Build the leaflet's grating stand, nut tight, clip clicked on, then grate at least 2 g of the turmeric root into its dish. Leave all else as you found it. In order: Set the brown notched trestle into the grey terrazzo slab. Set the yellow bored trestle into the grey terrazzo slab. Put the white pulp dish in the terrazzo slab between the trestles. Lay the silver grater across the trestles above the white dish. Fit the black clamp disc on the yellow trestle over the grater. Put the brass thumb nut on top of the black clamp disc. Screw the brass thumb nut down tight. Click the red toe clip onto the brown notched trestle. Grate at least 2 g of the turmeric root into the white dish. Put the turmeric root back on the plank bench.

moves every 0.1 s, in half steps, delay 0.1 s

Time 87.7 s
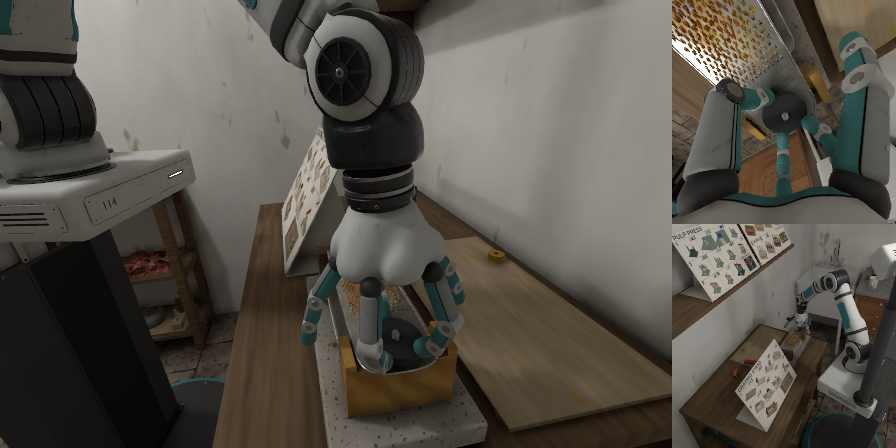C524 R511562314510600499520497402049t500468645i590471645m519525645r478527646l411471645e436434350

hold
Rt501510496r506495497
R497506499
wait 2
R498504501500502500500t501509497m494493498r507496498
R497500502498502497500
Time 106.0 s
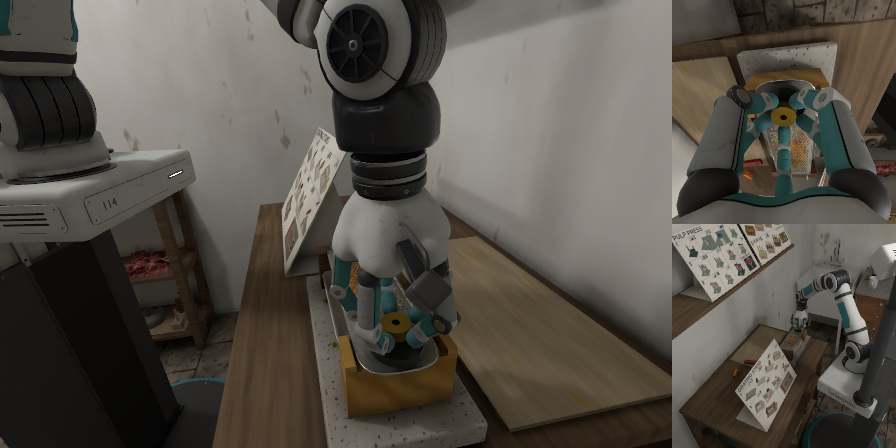C524 R511558314504600504433500574035t500474646i524492646m515521646r485521646l475492646e436434350

R500498500494480506500t500504500i497501500m498496500r502497500l504501500
R498498501495488503500
R498498501498494501500t500504500i496502500m497496500r502497500l504501500
Rt500499500m499500500r502497500l504501500
R497498499t500499500i501500500r502497500l504501500
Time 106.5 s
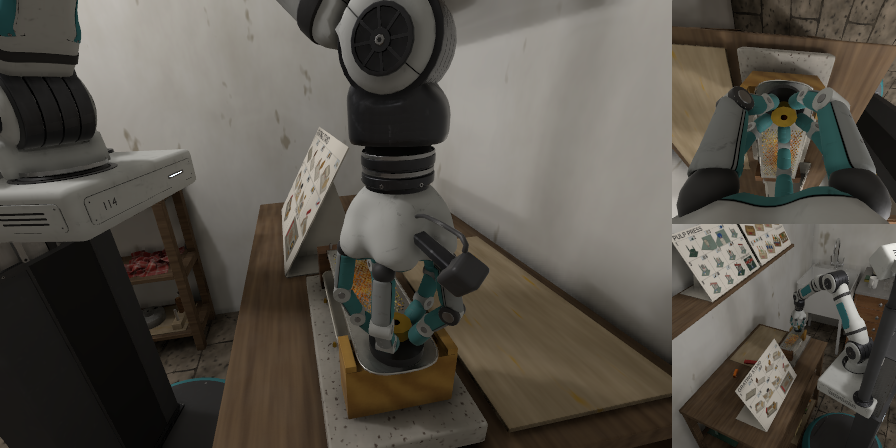C524 R511558314500600500424500565029t500477647i522493647m513518647r487518646l479493646e437435350

Rt500502499i497501499m497496498r501498499l503501499
R497500499t500508497i490503495m493490495r505493495l509503495
Rt500510496i486504494m491487493r507490494l512504493
R498500501i488504494r507490494
Rm492489493
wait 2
R497500499500542500500
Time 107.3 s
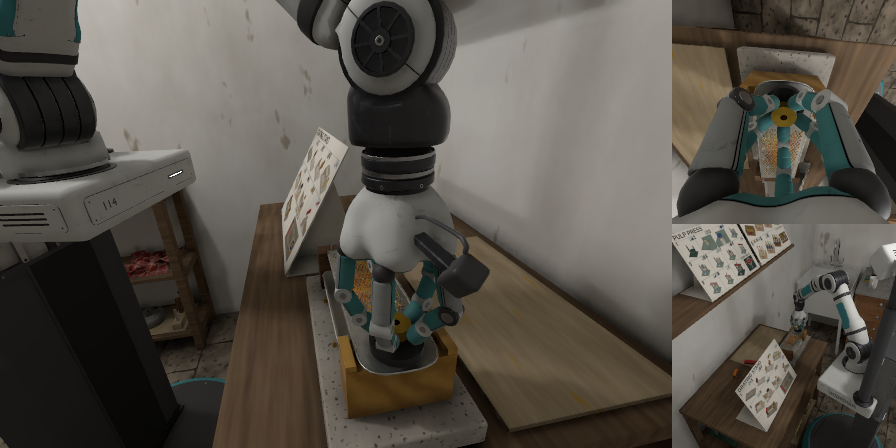C524 R511558314500600500424500565026t500478646i521493646m512517646r488516646l480493646e437435350

R497500499500586500500
R498500501500602500500t500509496i488504494m491489493r508491494l512504493
R497500499501602502500t500510495i486504493m490487492r509489493l514505492
R497498499503604501500t500512494i484505491m489486490r510488492l516505491
R497498499502604499500m489485490r510487491
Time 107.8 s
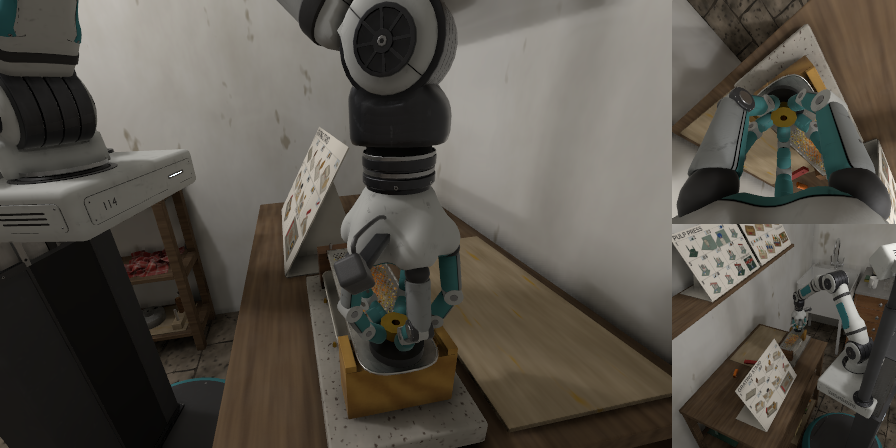C524 R511558314500600500503500600026t500478646i520493646m512517646r488517646l480494646e438435350

R497498499500604500500
R497498502500602500500
R497498502502602499500
R496498500503604501500
R496498500501604502500
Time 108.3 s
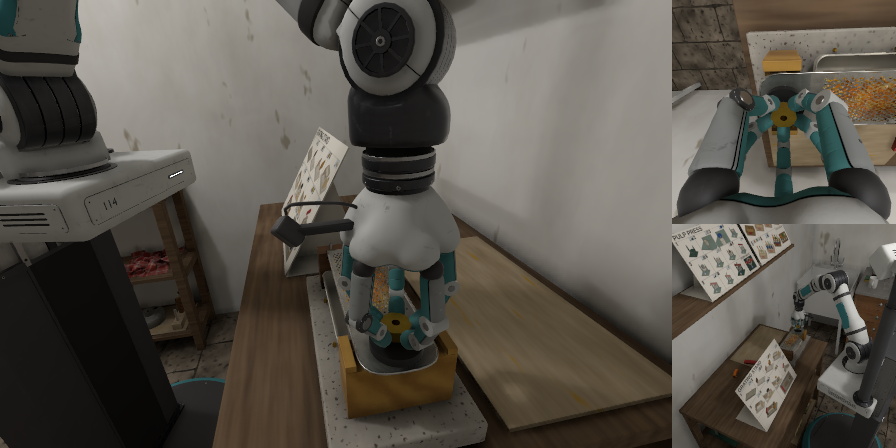C524 R511558314500600500584500554026t500478646i520494646m511517646r487517646l480494646e437435350

R497498502501602502500
R497498502502602499500
R497498502502604499500
R497498502501604502500
R497498502501604502500
